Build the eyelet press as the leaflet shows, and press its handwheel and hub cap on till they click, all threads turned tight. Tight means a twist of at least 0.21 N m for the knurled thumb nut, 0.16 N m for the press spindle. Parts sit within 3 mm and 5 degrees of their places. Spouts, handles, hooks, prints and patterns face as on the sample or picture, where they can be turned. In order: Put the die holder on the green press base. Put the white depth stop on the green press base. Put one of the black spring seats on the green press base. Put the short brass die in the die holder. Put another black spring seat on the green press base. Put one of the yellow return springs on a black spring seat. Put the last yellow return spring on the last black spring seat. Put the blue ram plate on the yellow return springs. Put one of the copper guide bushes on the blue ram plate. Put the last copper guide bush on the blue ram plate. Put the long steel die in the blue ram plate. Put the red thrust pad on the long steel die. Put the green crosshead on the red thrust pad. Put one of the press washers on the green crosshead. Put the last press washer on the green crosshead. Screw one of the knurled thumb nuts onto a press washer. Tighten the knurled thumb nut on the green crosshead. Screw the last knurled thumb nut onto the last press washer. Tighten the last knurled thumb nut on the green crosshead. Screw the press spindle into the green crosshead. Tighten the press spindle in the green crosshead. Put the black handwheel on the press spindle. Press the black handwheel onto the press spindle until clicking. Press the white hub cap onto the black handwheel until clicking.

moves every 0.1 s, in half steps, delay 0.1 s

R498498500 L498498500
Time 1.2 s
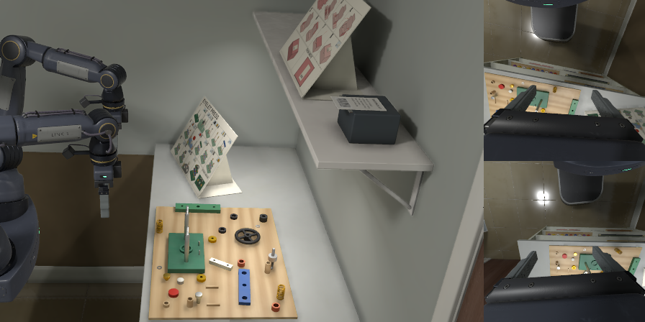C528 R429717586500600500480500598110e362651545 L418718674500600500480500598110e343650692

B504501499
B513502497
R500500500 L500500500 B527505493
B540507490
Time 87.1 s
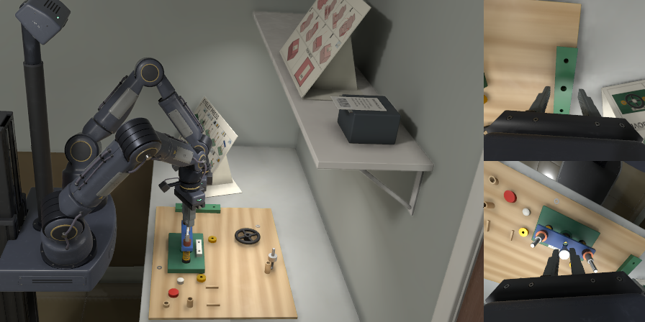C528 R482765640500600500442500582020e452665581 L487789709500600500493500600055e440668717

hold
hold
R500504498
R500510498
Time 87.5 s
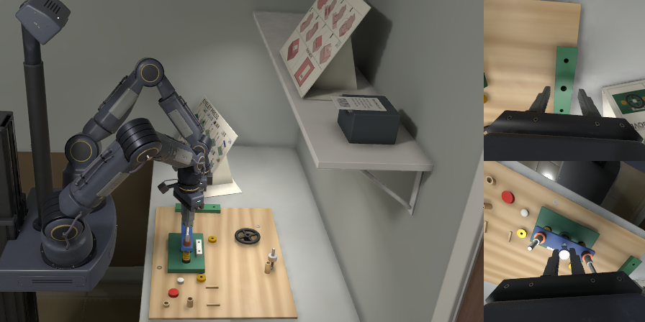C528 R482766640500600500442500582020e452665581 L487789709500600500493500600055e440668717

R498512499
R498514499
R498520499
R498528499
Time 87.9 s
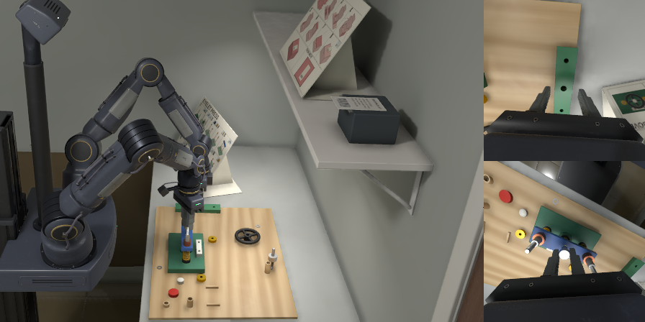C528 R482769640500600500442500582020e453665582 L487789709500600500493500600055e440668717

R498526499
R500520498
hold
R498502499
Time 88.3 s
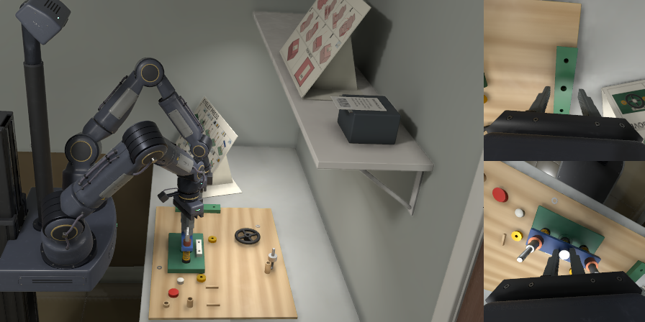C528 R482774640500600500442500582020e456667583 L487789709500600500493500600055e440668717

hold
hold
R500500500500500500510
R500500500500500500509
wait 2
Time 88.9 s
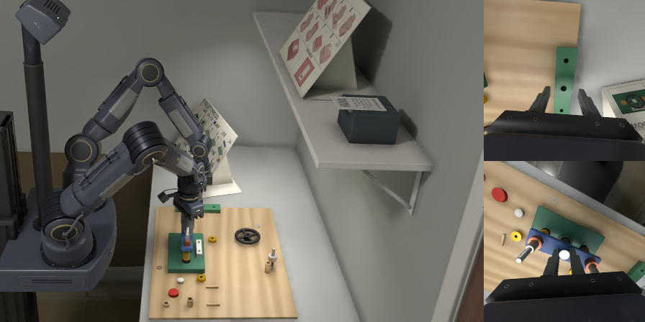C528 R482774640500600500443500582020e456668584 L487789709500600500493500600055e440668717

R498498499
R498498499
R498496499
R498488499e500500492
R496476499e493494487
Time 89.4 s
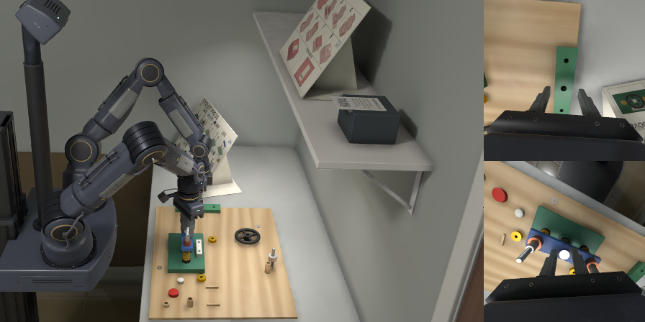C528 R481774640500600500442500582029e456667583 L487789709500600500493500600055e440668717

R488460493e479484481
R473448482e464472472
R451450463
R434464444500500500518
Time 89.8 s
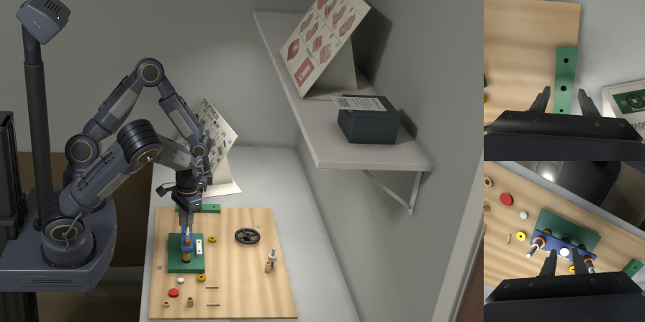C528 R479767639500600500443500582029e451664580 L487789709500600500493500600055e440668717

R431484423
R440502410
R463520404
R483532399
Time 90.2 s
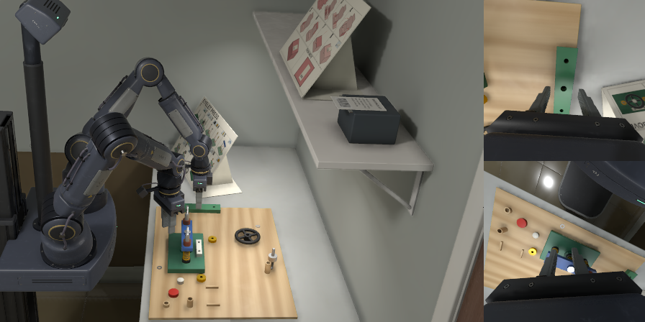C528 R467763624500600500442500582029e437657569 L487789709500600500493500600055e440668717

R504542402
R520550408
R535558417
R543562427
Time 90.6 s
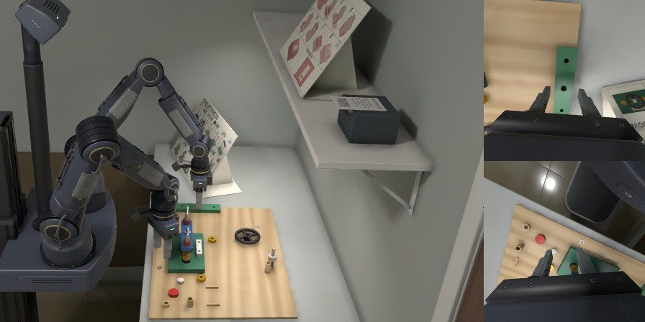C528 R467771605500600500443500582047e432657561 L487789709500600500493500600055e440668717

R541564444
R535564458
R523554476
R510540491
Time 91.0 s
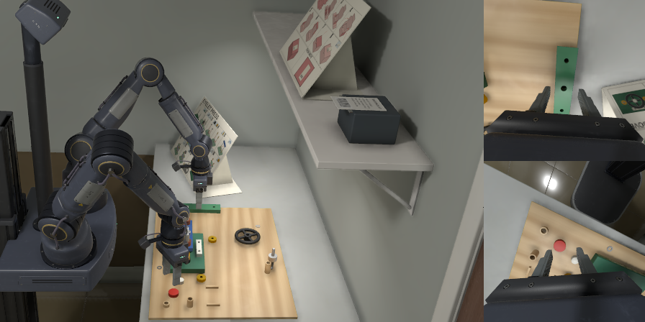C528 R475784592499600500442499582047e442663558 L487789709500600500493500600055e440668717

R502520500
hold
hold
hold
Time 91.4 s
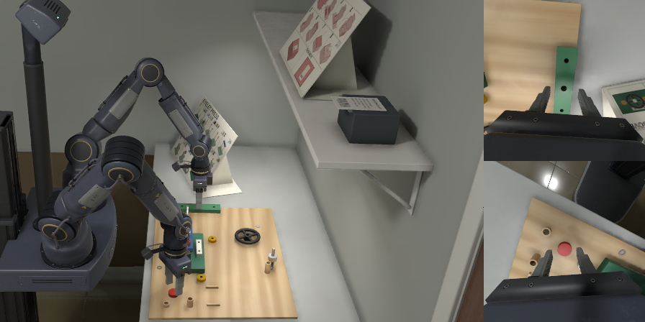C528 R476790591500600500443500582047e446667559 L487789709500600500493500600055e440668717

hold
R498508500
R498516500e514512497
R496522499
R498520499500500500483
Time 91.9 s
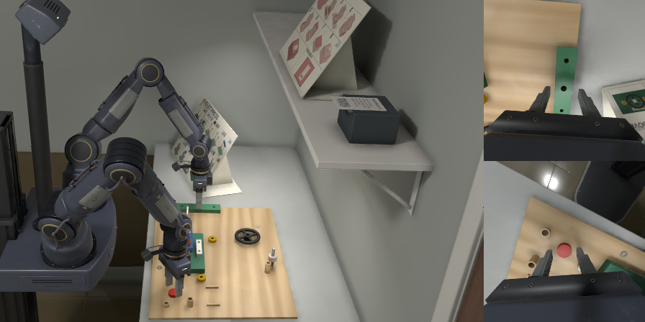C528 R476792591500600500442500582047e448668559 L487789709500600500493500600055e440668717

R498514500
hold
R498502500
hold
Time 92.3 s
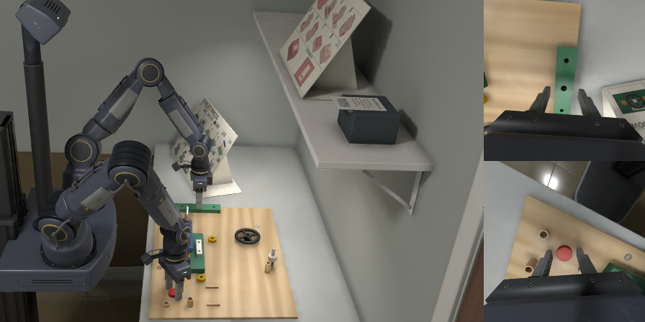C528 R476795591500600500442500582040e450670559 L487789709500600500493500600055e440668717

hold
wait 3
R498490499
R496478501
R490454509500504498500
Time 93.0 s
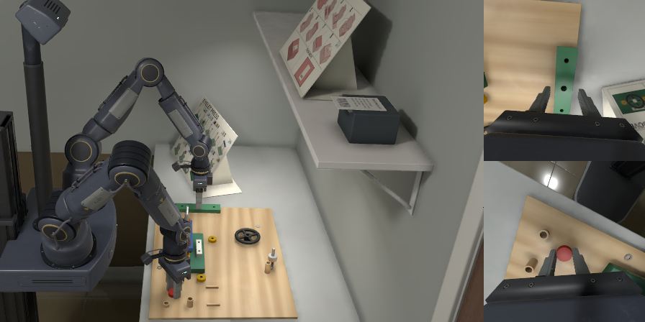C528 R476795591500600500442500582031e450669559 L487789709500600500493500600055e440668717

R478434520500508500500
R464422538500510500500
R456420553500508500500
R455424567500508500500
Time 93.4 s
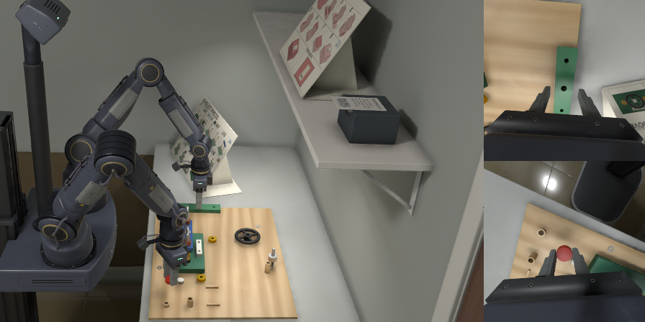C528 R472783595500600500446500584031e440662559 L487789709500600500493500600055e440668717

R460430576500510500500
R470438586500510500500
R487442594502510500500
R508454595502510501500
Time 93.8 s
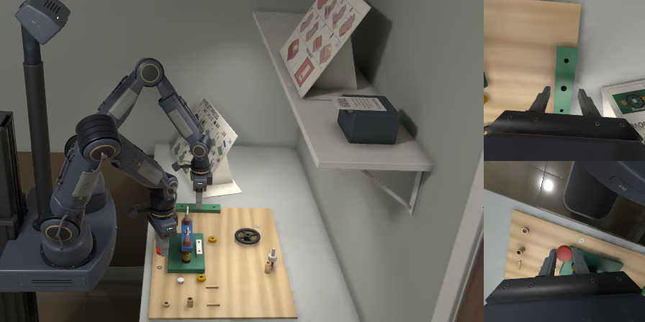C528 R464767613501600499452501588031e431655566 L487789709500600500493500600055e440668717

R527464596500510502500
R548482591500510502500
R562500581500508500500e575532551
R563522562502508500500
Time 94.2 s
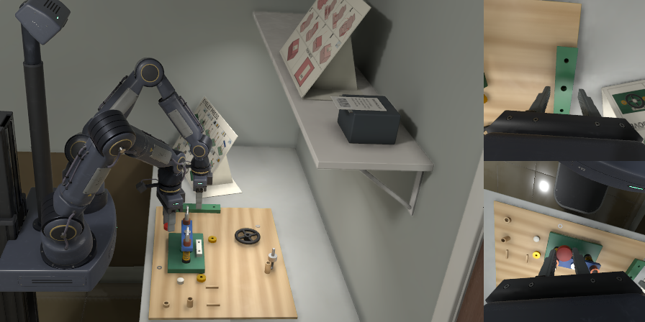C528 R470761630500600500458500591031e439657573 L487789709500600500493500600055e440668717

R556538543501510498500
R535544522500510498500
R515538509500506498500
R502522501
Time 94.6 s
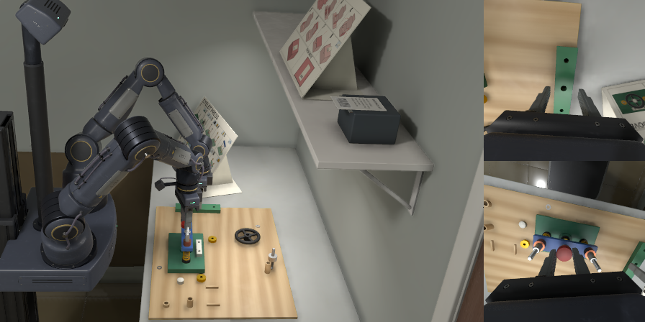C528 R481767640500600499464501593031e452664582 L487789709500600500493500600055e440668717

R500506498502502500500
hold
R500498498
R500500498 L498500499
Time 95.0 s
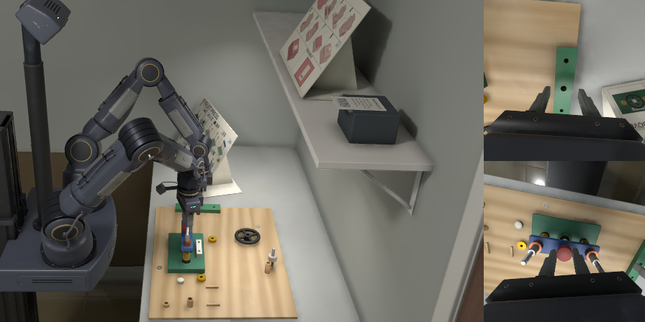C528 R481770640500600500466500594031e453665583 L487789709500600500493500600055e440668717

R500504498 L498508499
R498508500 L495516497
R498510500 L495524497
R498508499 L496526499500500500460
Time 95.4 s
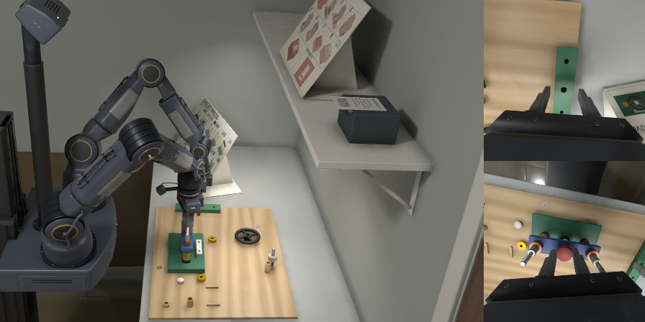C528 R482771640500600500466500594031e454666583 L487791709500600500493500600055e441669717

R498508499 L498518500500500500460
R498506499 L500508500500500500460
R498504500
L498500499500500500460
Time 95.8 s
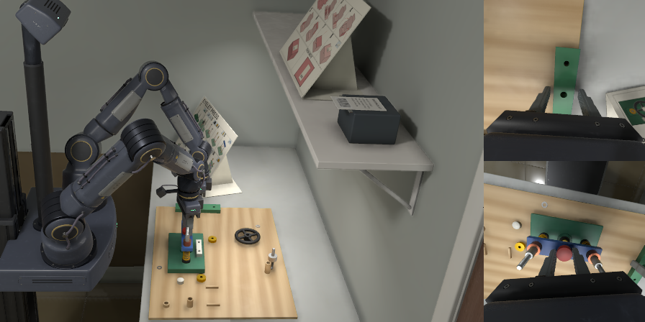C528 R482773640500600500466500594031e454666584 L486795709500600500494500600051e443671717

L498498499500500500461
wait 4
R500500498500500500508
hold
hold
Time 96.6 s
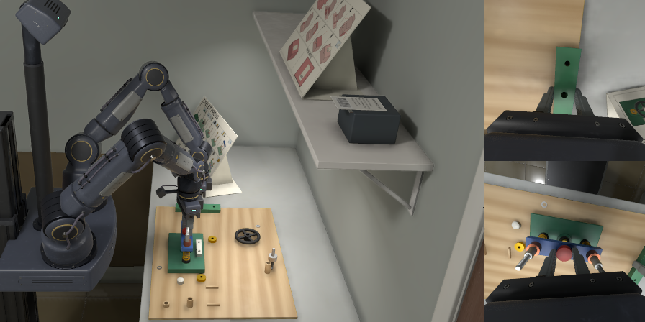C528 R482773640500600500466500594031e455666584 L486795709500600500494500600039e443671717

hold
R498496499 L498496499
R498482499 L498490499
R498466499 L498478499500502500500
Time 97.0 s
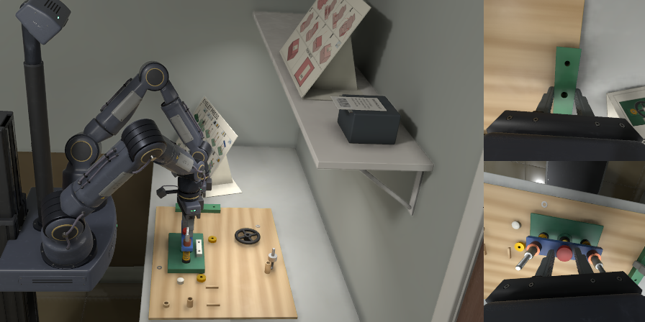C528 R482773640500600500466500594039e454666584 L486795709500600500494500600039e443671717

R498446499 L498456492500516498500
R497430497 L498436484501530498500
R497422486 L498418468502540500500
R496426468 L498414453500540500500
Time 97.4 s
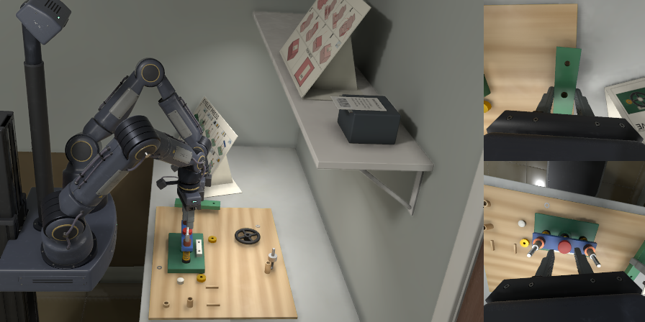C528 R482761640500600500466500594039e448661580 L486786707500600500508500600039e436665717

R495440439 L495420441500540500500
R491454416500500500493 L493428434500540500500
R488474398 L492432430500540500500
R489490391 L494436427500540500500
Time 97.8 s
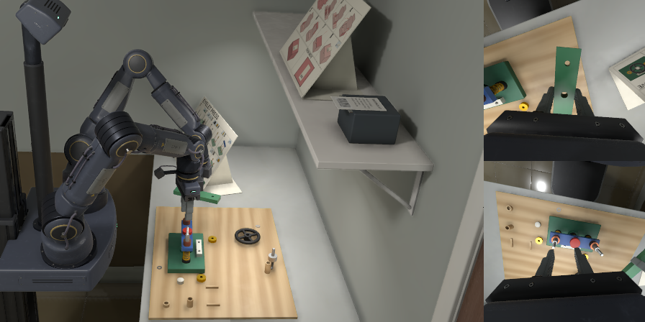C528 R481750627500600500466500594039e436656569 L485771695500600500536500593039e429660714

R490504389 L495438423500540498500
R490514389 L494442419500542498500
R489526393 L492446421500540500500
R488536398 L492450420500540500500
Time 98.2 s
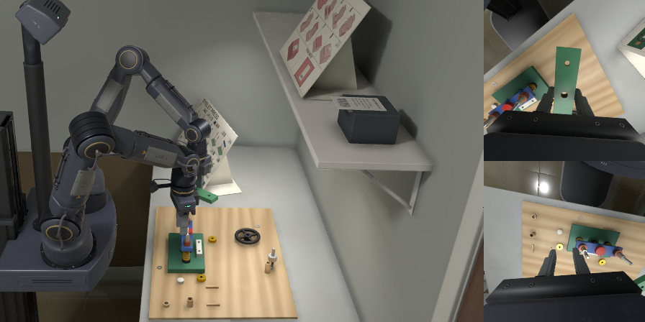C528 R479751607500600501466500594032e426654562 L484761681500600500558500581039e427657711

R490546404 L493454417500540500500
R491556409 L492456413500540500500
R492566428 L492462411498540500500
R493568448e530518480 L492468411498540500500
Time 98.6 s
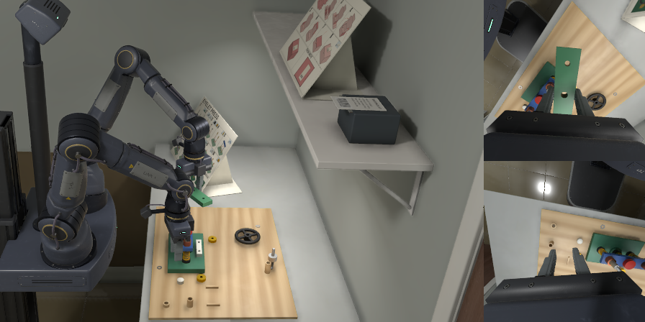C528 R477760587500600501466499594032e421654558 L483752664500600501579500561039e428657707

R495556472 L493480415500540498500
R497540488 L492492421500540498500e534516471
R498522499 L492510438500540500500e537520476
L496524460498538500500e534520481
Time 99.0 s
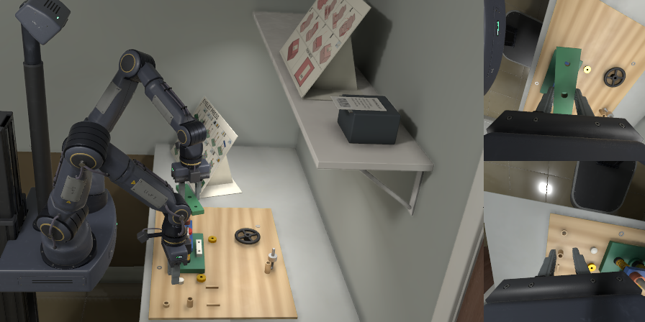C528 R477773579500600500466500594032e428658555 L482748645500600500595500532039e435660699

L496530476498534500500
L496526491500528500500
R498498500 L498514499500518500500
hold
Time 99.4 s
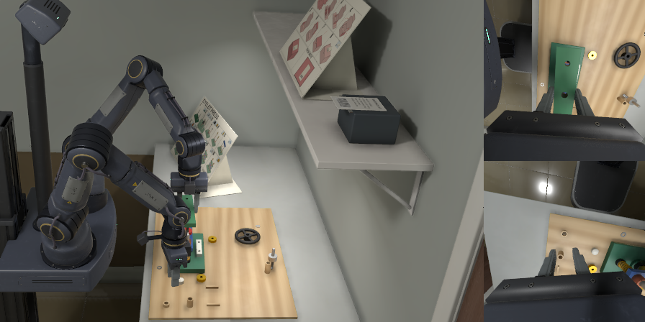C528 R477773580500600500466500594032e428658555 L481754640500600500599500512039e439662697

hold
hold
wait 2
R497498503
hold
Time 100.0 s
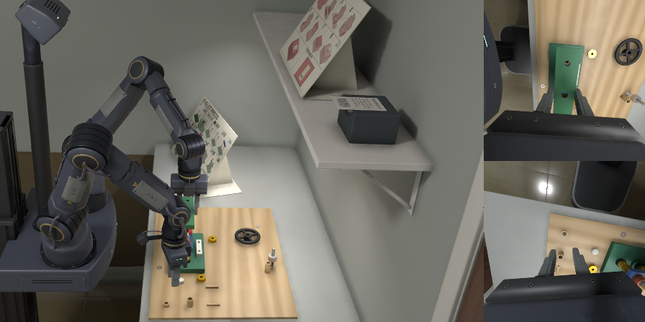C528 R477773579500600500466500594032e428658555 L481755640500600500600500509039e440662697

hold
hold
L497500503
L497506503
L499512502
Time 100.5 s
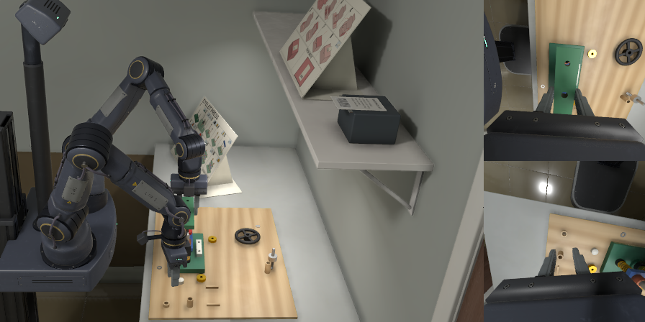C528 R477773580500600500466500594032e428658555 L481756640500600500600500509039e440662697

L498512500
L498520500
L499528502
L499528502
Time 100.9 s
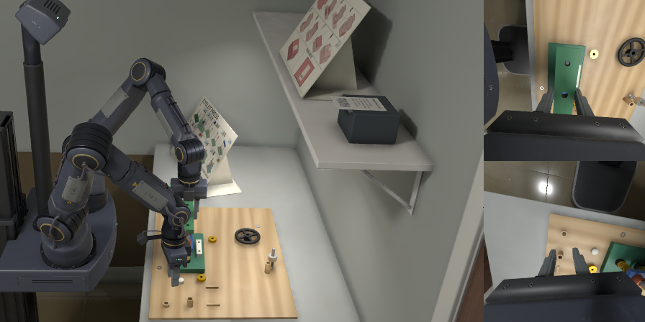C528 R477773580500600500466500594032e428658555 L481760640500600500600500509039e441663697

L496520501
hold
L498498500
hold
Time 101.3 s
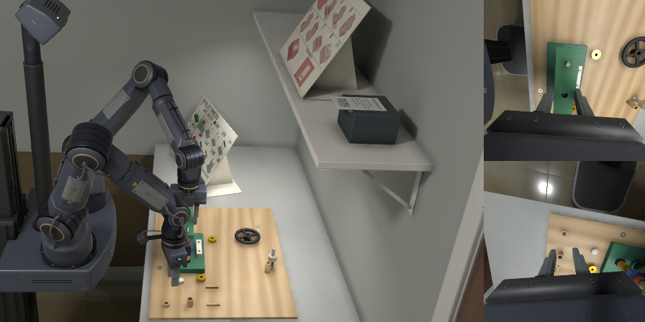C528 R477773580500600500466500594032e428658555 L481764640500600500600500509039e443665695

hold
L499502502500500498510
L499502502500500498507
hold
hold
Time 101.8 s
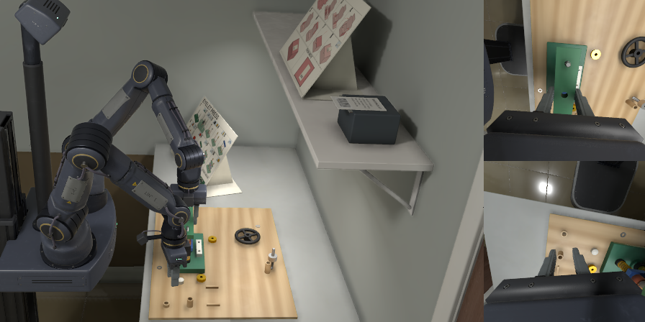C528 R477773580500600500466500594032e428658555 L481764640500600500600500509039e443665695

hold
hold
R497492505 L498488500
R494482510 L498472500
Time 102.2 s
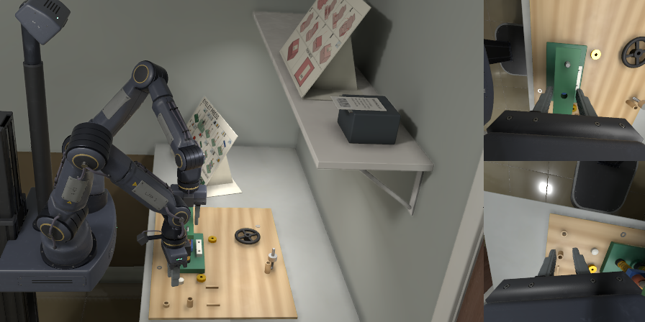C528 R477773580500600500466500594032e428658555 L481765640500600500600500509046e443665695

R490480525 L501458504500498500500
R481488548 L509450512500496500500
R475504570 L527458526500494500500
R470518584 L550472541500492500500
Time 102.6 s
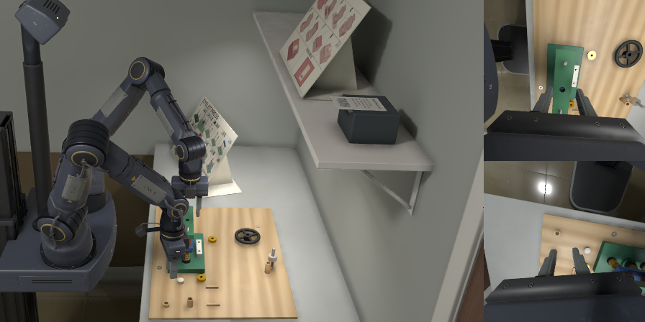C528 R474771589500600500466500594032e428657558 L484755643500600500599500511046e440663698

R467526591 L565494554500492500486
R467532591 L573510562500492500500
R467538589 L576524565500492500500
R468544585 L576530565500492500500
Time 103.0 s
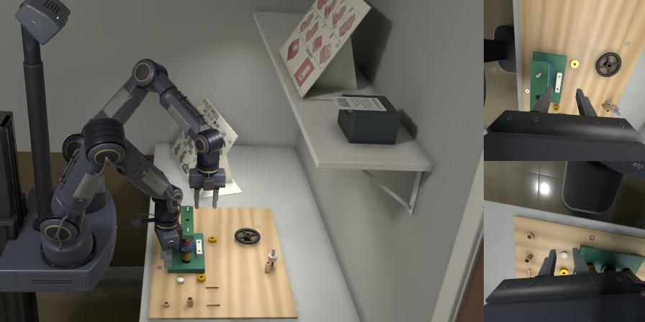C528 R467778607500600500466500594032e439659566 L499757654500600500599500517046e445667702

R472546575 L575536561500492500500
R475546564 L573540562501492498500
R483542546 L573544560501492498500
R488536528 L573544558500492498500
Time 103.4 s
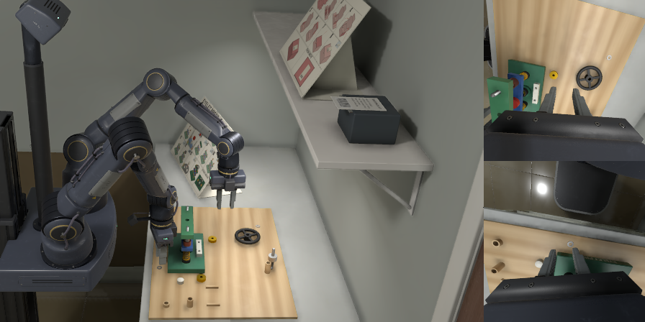C528 R463786619500600500466500594032e448662576 L513764665500600500598500522032e451673704

R495524512 L571548558500492500500
L570550556500492500500
L567552553500494498500
L566556556501492498500
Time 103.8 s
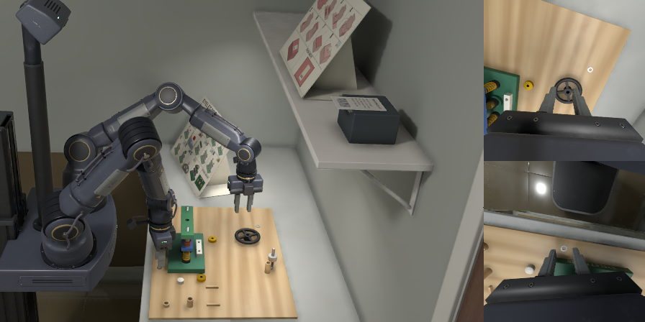C528 R462790622500600500466500594032e452665583 L528774677499600500596501527032e459685705

R498500499 L560558551501492498500
L552558542500492500500
L539550531500494498500
L521538517500494498500
